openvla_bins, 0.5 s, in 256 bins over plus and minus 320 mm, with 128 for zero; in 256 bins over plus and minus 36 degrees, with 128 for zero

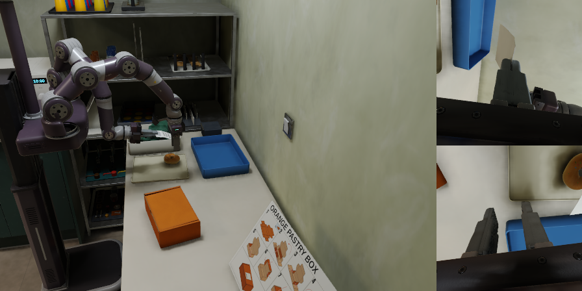R -205 0 1662, -2 87 48, -33 -46 82, 34. L -317 -60 1737, 93 1 37, 18 -89 -42, 0. Base. Camera 1803, 2 -88 -48

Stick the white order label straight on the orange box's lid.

128 128 128 128 128 128 93 128 128 128 128 128 128 0 118 72 133
